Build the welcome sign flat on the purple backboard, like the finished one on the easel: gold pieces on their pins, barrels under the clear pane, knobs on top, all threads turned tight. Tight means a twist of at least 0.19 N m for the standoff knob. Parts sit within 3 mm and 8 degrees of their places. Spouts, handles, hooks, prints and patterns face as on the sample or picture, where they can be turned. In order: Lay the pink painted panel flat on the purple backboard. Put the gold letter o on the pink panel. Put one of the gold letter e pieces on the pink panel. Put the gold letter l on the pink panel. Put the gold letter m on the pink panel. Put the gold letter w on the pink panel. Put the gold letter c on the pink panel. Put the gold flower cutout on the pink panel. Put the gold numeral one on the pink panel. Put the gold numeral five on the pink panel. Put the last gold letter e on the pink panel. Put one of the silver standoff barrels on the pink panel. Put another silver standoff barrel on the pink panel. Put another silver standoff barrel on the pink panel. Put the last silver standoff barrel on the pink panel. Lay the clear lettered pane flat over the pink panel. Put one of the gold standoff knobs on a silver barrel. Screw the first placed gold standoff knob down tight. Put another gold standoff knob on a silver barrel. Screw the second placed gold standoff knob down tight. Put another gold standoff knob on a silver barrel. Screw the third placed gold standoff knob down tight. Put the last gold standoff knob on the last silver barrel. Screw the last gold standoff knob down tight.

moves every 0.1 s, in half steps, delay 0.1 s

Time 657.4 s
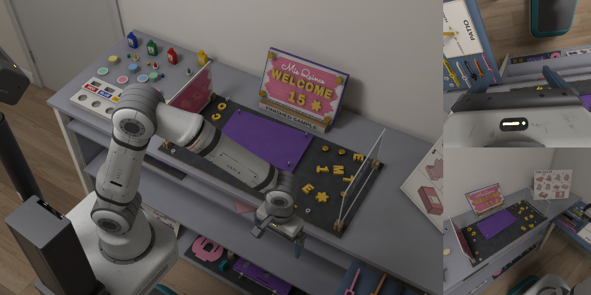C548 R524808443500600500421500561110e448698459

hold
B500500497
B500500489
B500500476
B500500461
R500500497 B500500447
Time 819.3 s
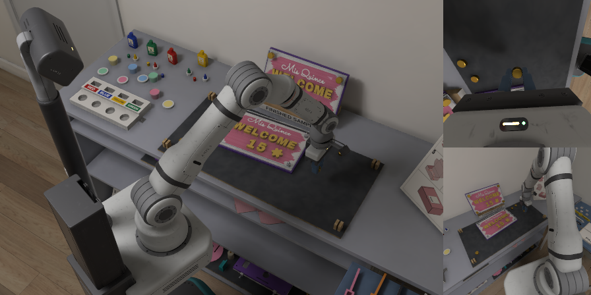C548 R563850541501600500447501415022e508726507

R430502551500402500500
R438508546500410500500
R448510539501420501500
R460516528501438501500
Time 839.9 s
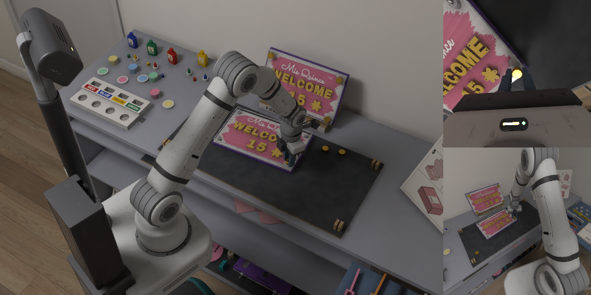C548 R543859555500600500539500408022e501727519

R500500500500616500500
R500500500500620500500
R500500500500618500500
R500500500500618500500
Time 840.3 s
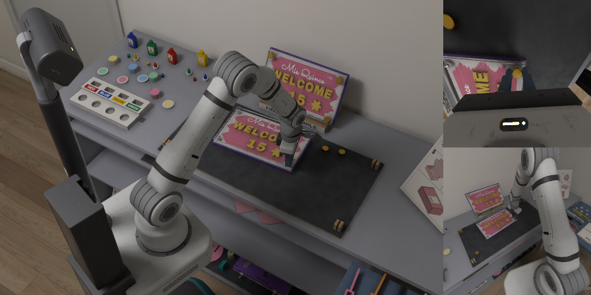C548 R543859555500600500456500410022e501727519

R500500500500618500500
R500500500500620500500
R500500500500620500500
R500500500500618500500
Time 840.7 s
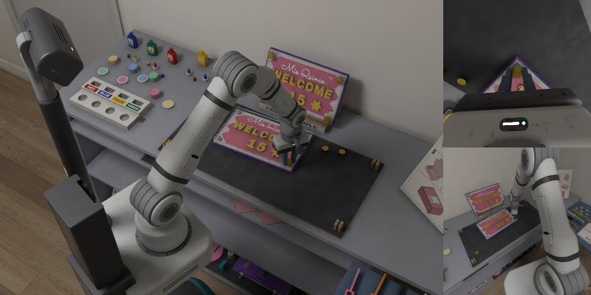C548 R543859555500600500402500478022e501727519

R500500500500618500500
R500500500500620500500
R500500500500620500500
R501500501500618500500
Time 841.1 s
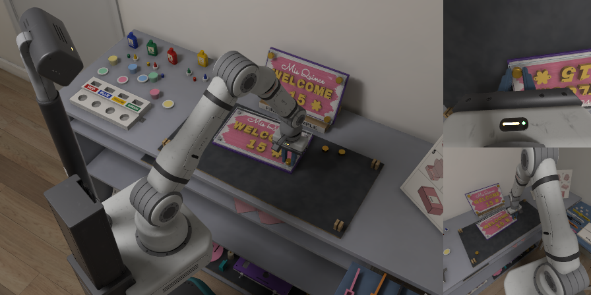C548 R543859555500600500422500563022e500727519

R501500501500618500500
R501500501500618500500
R500500500500620500500
R500500500500620500500
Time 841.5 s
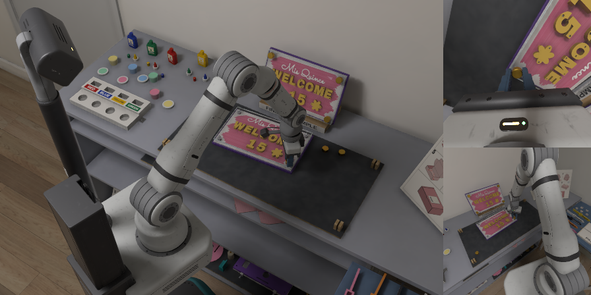C548 R543859555500600500489500599022e501727519

R500500500500618500500
R501500499500618500500
R501500499500620500500
R501500499500620500500
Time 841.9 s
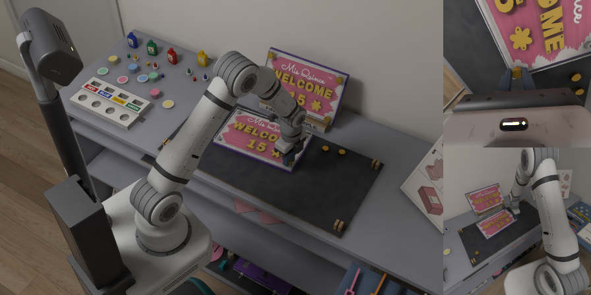C548 R543859555500600500578500562022e501727519

R501500499499618499500
R501500499499618499500
R500500500500618500500
R500500500500612500500
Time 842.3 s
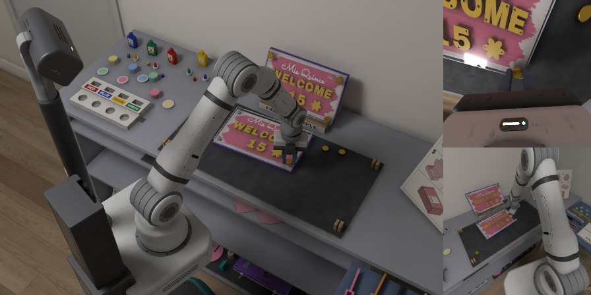C548 R543859555499600500597501477022e501727519

R500500500500570500500
hold
R500500500500504500500
hold
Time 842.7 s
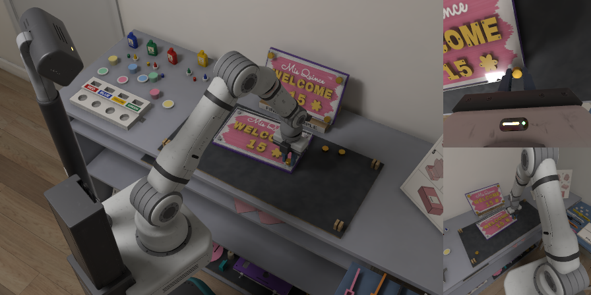C548 R543859555500600501580501440022e501727519

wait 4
R500502500
hold
hold
R500502500500450500510
R500502500500402500508
R500502500500384500500
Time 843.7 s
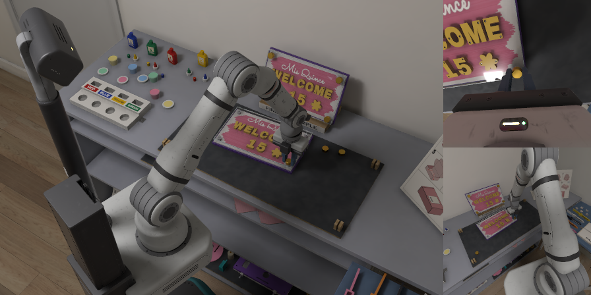C548 R543859555500600501587501451022e501727519

R500502500501382499500
R500500500501382499500
R499498499500384500500
R500498500500384500500
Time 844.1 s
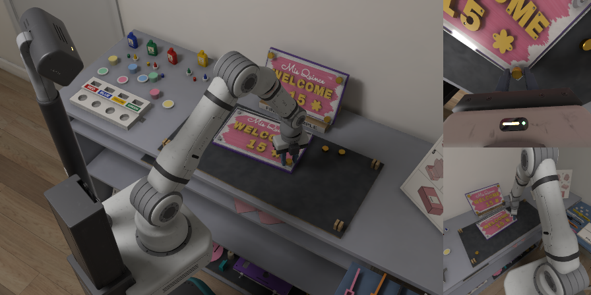C548 R543859555500600501593500536030e501727519

R500500500500382500500
R500500500500382500500
R500500500500384500500
R500500500500384500500
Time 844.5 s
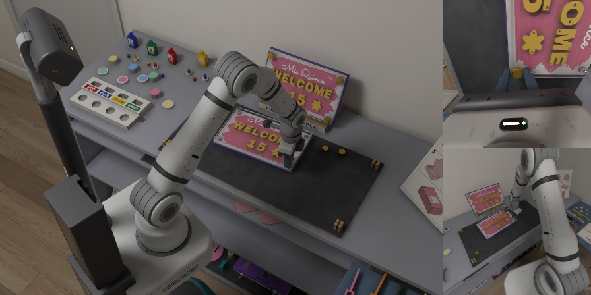C548 R543859555500600501531499595030e501727519

R499500499500384500500
R500498500500382500500
R500498500500382500500
R500500500500384500500
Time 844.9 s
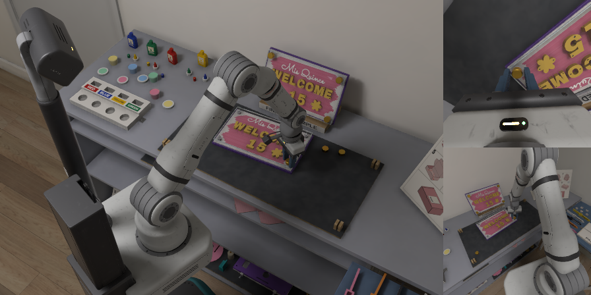C548 R543859555500600501446499584030e501727519

R500500500500384500500
R500500500500384500500
R500500500500382500500
R500500500500382500500
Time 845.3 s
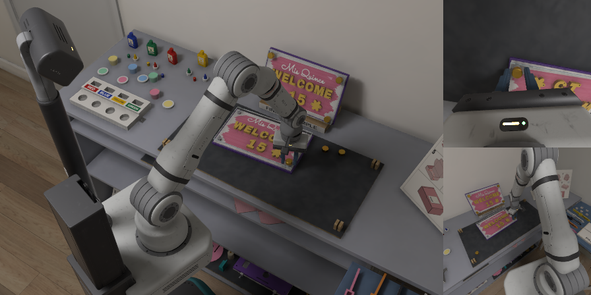C548 R543859555500600501401500512030e501727519

R500498500500384500500
R499498499501384499500
R500500500501384499500
R500500500500382500500
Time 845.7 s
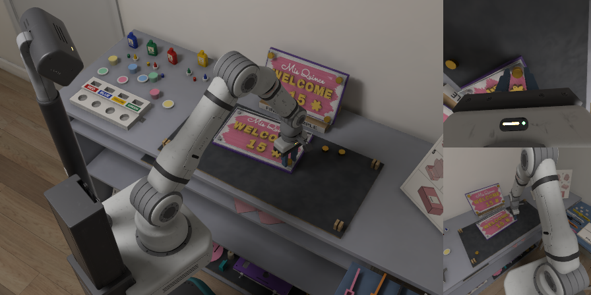C548 R543859555500600501428500431030e501727519

R500500500500382500500
R500500500500384500500
R499498499500392500470
R500500500500428500500
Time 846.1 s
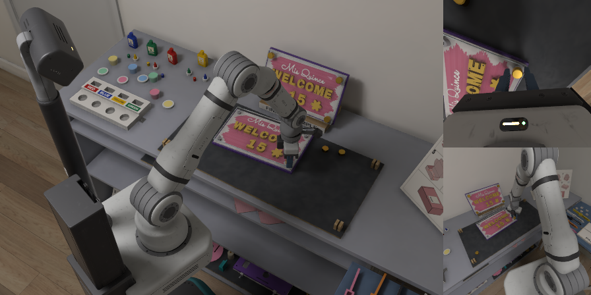C548 R543859555500600501508501400030e501727519

R500500500500476500500
R500500500500536500500
R500500500500586500500
R500500500500608500500
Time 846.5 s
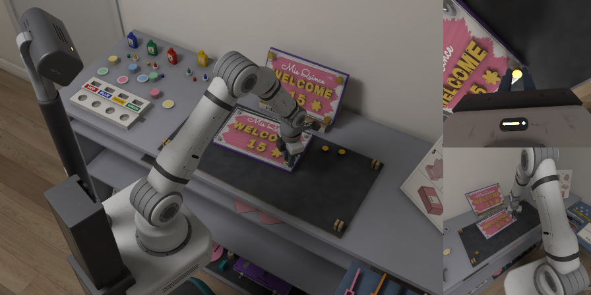C548 R543859555500600500527500404022e501727519

R500500500500612500500
R500500500500612500500
R500500500500612500500
R500500500500612500500
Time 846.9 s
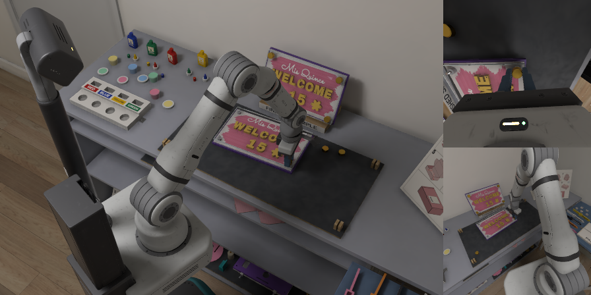C548 R543859555500600501447500415022e501727519

R500500500500612500500
R500500500500612500500
R500500500500612500500
R500500500500612500500
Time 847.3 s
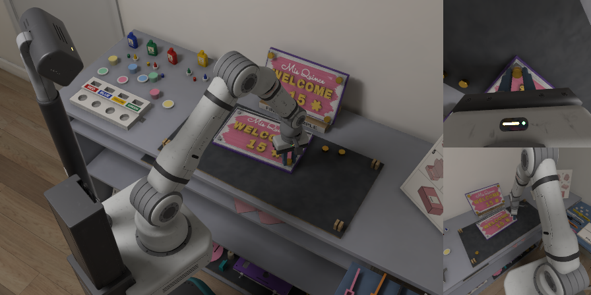C548 R543859555500600501401500483022e501727519

R500500500500612500500
R500500500500612500500
R500500500500612500500
R500500500500612500500
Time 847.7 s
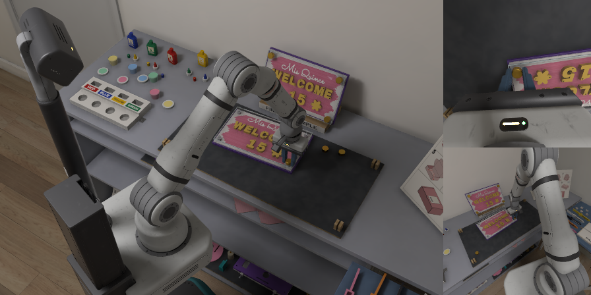C548 R543859555500600501422500562022e501727519

R500500500500612500500
R500500500500612500500
R500500500500612500500
R500500500500612500500
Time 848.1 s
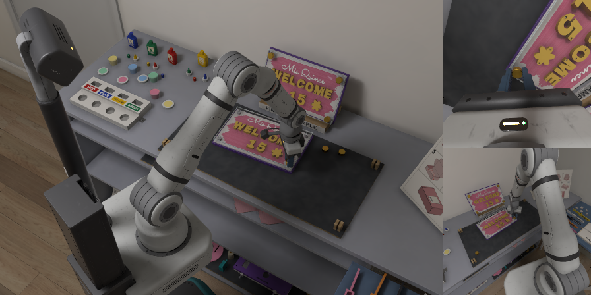C548 R543859555500600500495500600022e501727519

R500500500500604500500
R500500500500564500500
R500500500500522500500
hold
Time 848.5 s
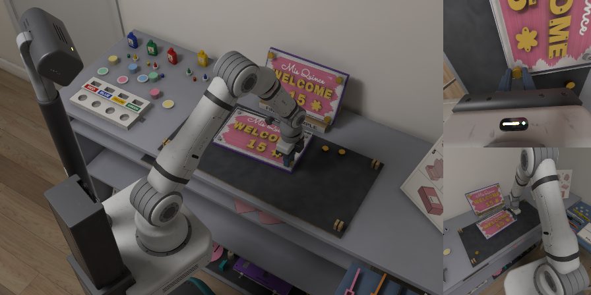C548 R543859555500600500560500580022e501727519

hold
R500500500500544500500
R500500500500588500500
R500500500500602500500
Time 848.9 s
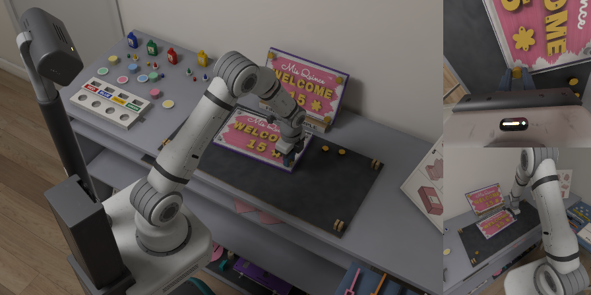C548 R543859555500600500571500570022e501727519

R500500500500596500500
R500500500500560500500
R500500500500522500500
hold
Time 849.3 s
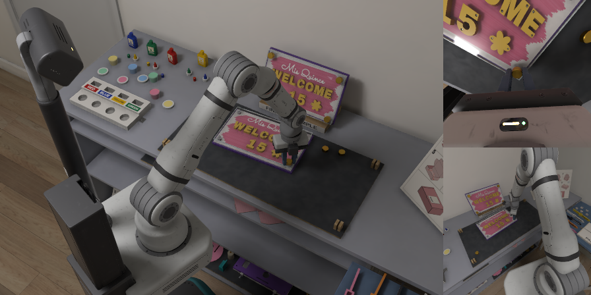C548 R543859555500600500599500514022e501727519

hold
R500500500500542500500
R500500500500586500500
R500500500500602500500
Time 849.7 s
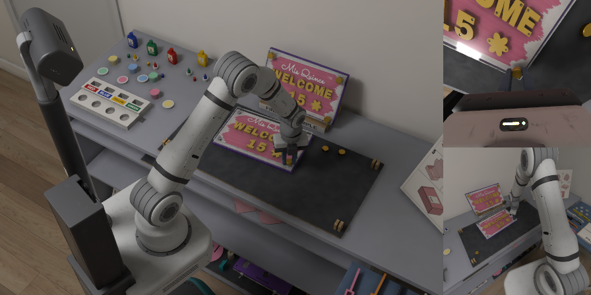C548 R543859555500600500600500499022e501727519

R500500500500596500500
R500500500500560500500
R500500500500522500500
hold
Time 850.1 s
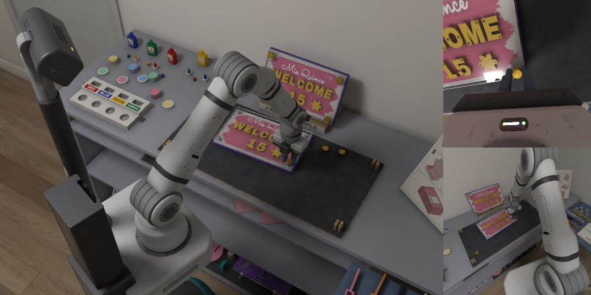C548 R543859555500600500580500440022e501727519

hold
R500500500500500500510
R500500500500500500508
hold
hold
